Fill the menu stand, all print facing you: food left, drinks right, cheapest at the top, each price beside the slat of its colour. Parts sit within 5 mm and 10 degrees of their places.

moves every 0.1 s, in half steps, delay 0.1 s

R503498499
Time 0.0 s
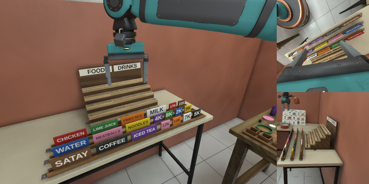C524 R492542360500600500402500482110

B504503500
B513512500
B525524500
B535534500
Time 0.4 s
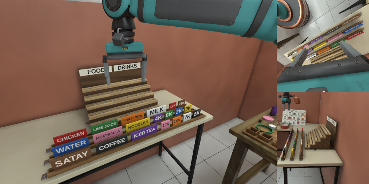C524 R488541363500600500402500482110

B539537500
B537535500
B530528500
B518517500
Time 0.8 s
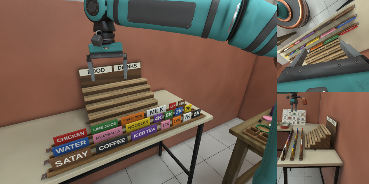C524 R471542375500600500402500482110

hold
hold
hold
hold
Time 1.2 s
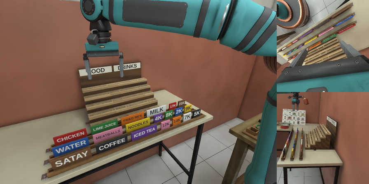C524 R470541376500600500402500482110

hold
hold
R503496497
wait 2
R508508503500484500500
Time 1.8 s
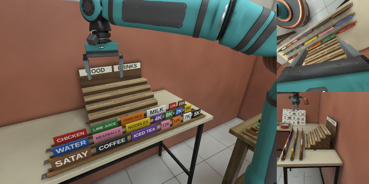C524 R469542376500600500402500482110

R514520507500468500500
R523536513500454500500
R529546515500450500500
R532552516500450500500
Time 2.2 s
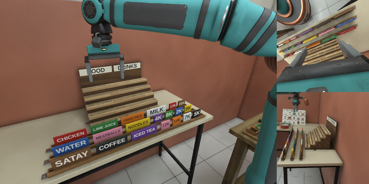C524 R471545378500600500406500466110

R534554517500448500460
R534554517499448502460
R534554517499448502460
R534554519500450500460
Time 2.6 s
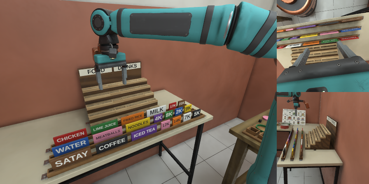C524 R476554381500600500420500440072

R534554519502450501468
R534554517502450501500
R534554517501450503500
R532554516500450500500
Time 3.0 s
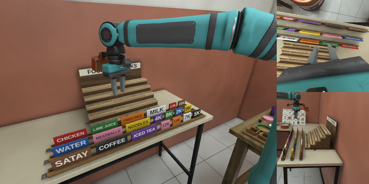C524 R480563384500600500437500422032

R532554518500450500500
R532554518500448500500
R534554519500448500500
R534554517500448500500
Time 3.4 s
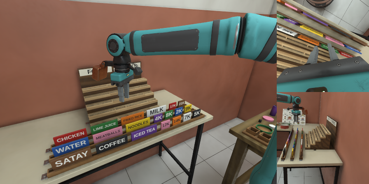C524 R486573387500600500465500406032

R534554517500450500500
R534554519500450500500
R534554519500450500500
R534554519500450500500
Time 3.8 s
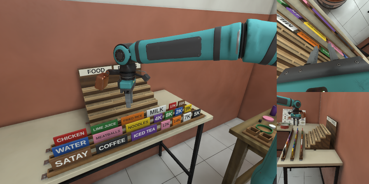C524 R491582390500600500493500400032

R534554519500450500500
R535552519500448500500
R535550519500448500500
R529546515499448502500
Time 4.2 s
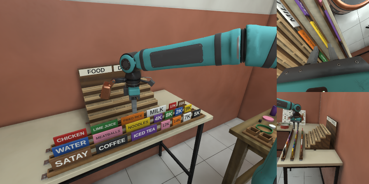C524 R496591393500600500521499402032

R520544509500452500500
R509538503500466500500
R506534500
hold
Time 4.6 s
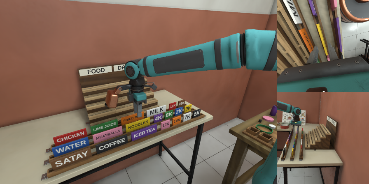C524 R499599395500600499545499411032

R503510499
hold
hold
hold
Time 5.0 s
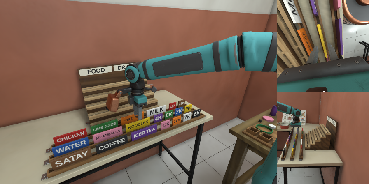C524 R499601395500600500546499411032

hold
hold
R503496497
hold
R506494496
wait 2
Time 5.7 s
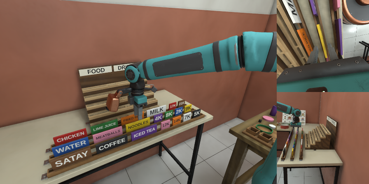C524 R499600395501600500546499411032

hold
hold
R498536499501498503500
R496568499
R496576499
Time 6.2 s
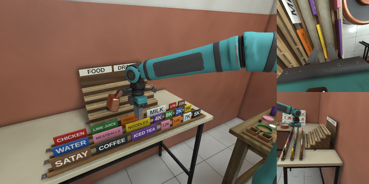C524 R499605395500600500546500411032

R498556499502500501500
hold
R503510499
hold
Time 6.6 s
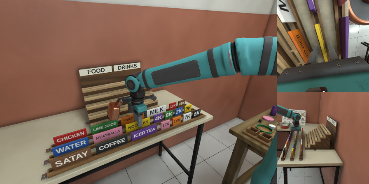C524 R499612395500600501546501411032

R503498499500500500468
hold
hold
hold
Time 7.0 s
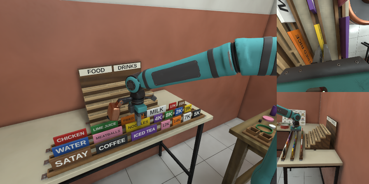C524 R499612395500600500546501411007

R503494499
R503478499
R500458500
R486436510
R468422524
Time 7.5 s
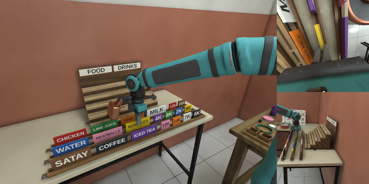C524 R499609395500600500546501411007

R440420546
R422424563
R407432574
R400438580
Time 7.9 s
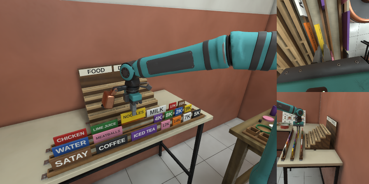C524 R489597402500600500546500411007

R398442582
R397444584
R398444582
R398444582
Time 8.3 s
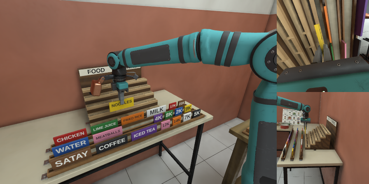C524 R472587416500600500546500411007

R398442582
R395442583
R395442583
R398444582
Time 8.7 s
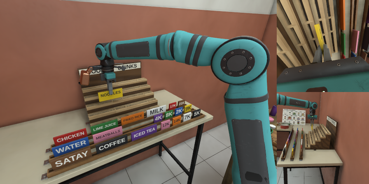C524 R455579429500600500546500411007

R398444582
R400442580
R407440574
R422446563
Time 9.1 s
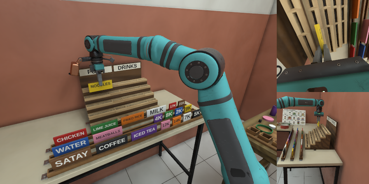C524 R439570442500600500546500411007

R449478541
R473512520
R494526504
R501518498
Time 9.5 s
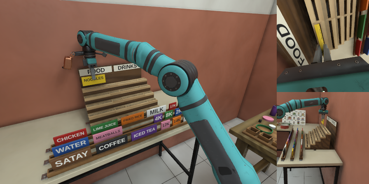C524 R430567449500600500546500411007

hold
hold
hold
hold
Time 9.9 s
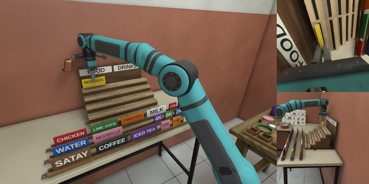C524 R430569449500600500546500411007

R503502499
R501510496
R501520496
R501526496
R503524499
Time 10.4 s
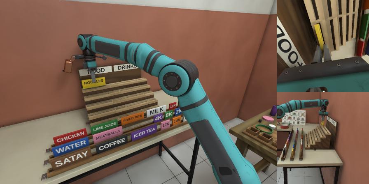C524 R430571449500600500546500411007

R503516499499500502514
R503508499
hold
hold
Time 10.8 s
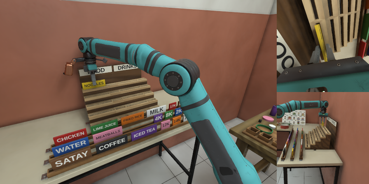C524 R430575449499600500546500411021

R503492499
R503472499
R503446497
R503420492
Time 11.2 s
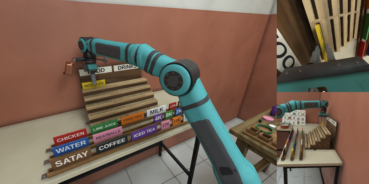C524 R430572449499600500546500411021

R502406482502500501511
R502416449
R501438415
R501482387
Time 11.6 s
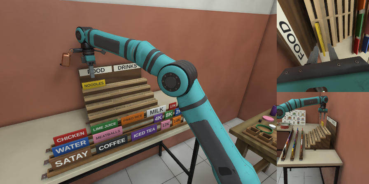C524 R429560445499600501546501411032

R499520374
R499550374
R498560371
R499564374
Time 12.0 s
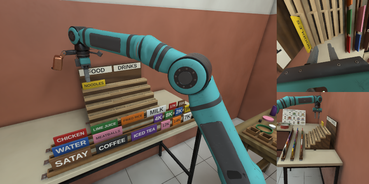C524 R429564423499600501546501411032

R500564372498500499500
R499564374
R499564374
R499564374
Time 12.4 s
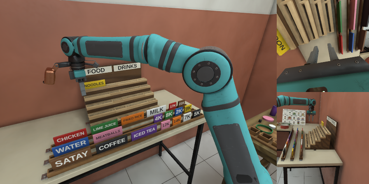C524 R429575403500600501546501411032

R500564372
R500564372
R500564372
R498564373
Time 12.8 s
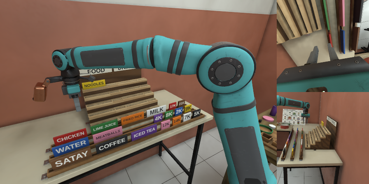C524 R428586383500600501546501411032

R498560373
R498554378
R500546389
R501546422
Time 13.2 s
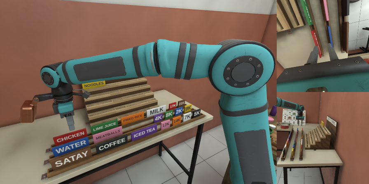C524 R428596363500600501546501411032

R503550456
R502540484
hold
hold
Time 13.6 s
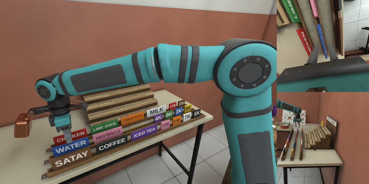C524 R428603358500600500546500411032

R503498499
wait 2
R501524498
R501548498
R501558498
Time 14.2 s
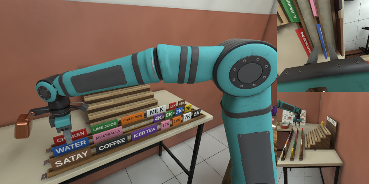C524 R428604358500600500546500411032

R502544501
R503522499
hold
hold
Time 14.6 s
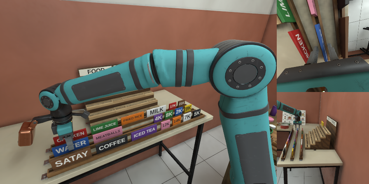C524 R428612358500600500546500411032

R503498499500500500468
hold
hold
hold
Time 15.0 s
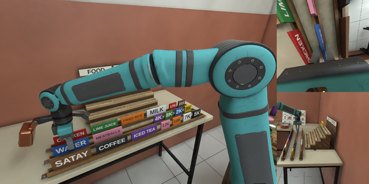C524 R428612358500600500546500411007

R503494499
R501478498
R503456499
R505424504
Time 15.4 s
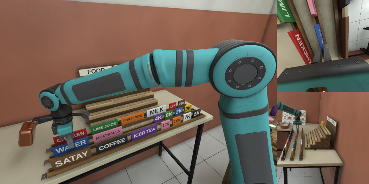C524 R428610358500600500546500411007

R509402516
R521392542
R534394570
R547414598
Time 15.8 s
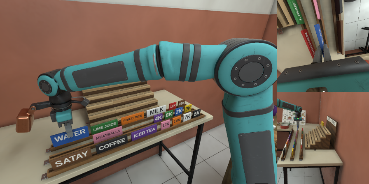C524 R429597362499600500546500411007

R555434616
R560452626
R562462632
R564466634
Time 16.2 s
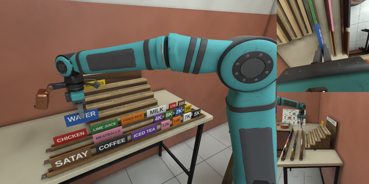C524 R439586383499600500546500411007

R564468634
R565468635
R564468634
R564466634
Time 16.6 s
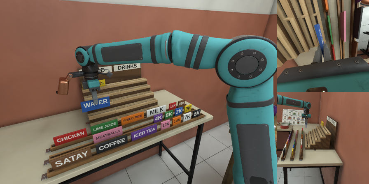C524 R448581405499600500546500411007

R564466634
R565466635
R565466635
R564468634
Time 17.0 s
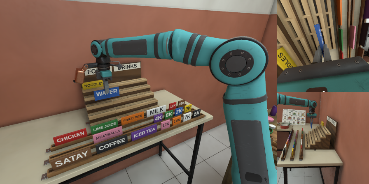C524 R458576427499600500546500411007

R564468634
R564468634
R565466635
R564466634
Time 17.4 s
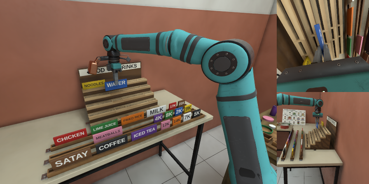C524 R468571449499600500546500411007

R562464632
R559460624
R554462609
R536488575
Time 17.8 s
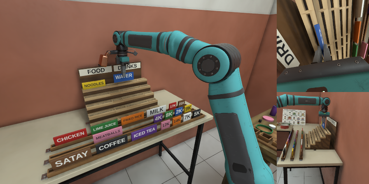C524 R477565469499600500546500411007

R522520540
R509530512
hold
hold
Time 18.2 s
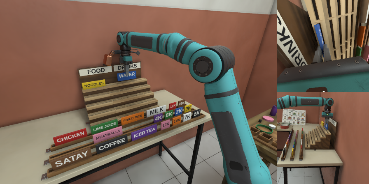C524 R479569475500600500546500411007

hold
R501498498
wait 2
R503504497
R503514497501500503500
R503524497
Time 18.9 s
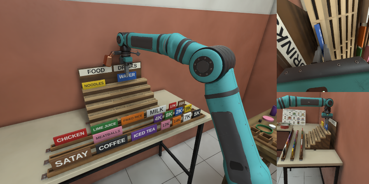C524 R479570474500600500546500411007

R501528498
R501524498
R501516498500500500514
R503508499
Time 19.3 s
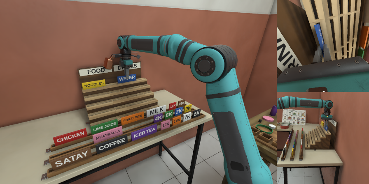C524 R479574474499600501546501411017

hold
hold
R503494499
R503472499
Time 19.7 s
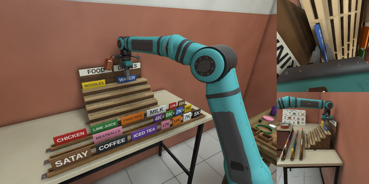C524 R479575474499600500546501411021

R503446497
R507418494
R517404489500500500511
R545416472
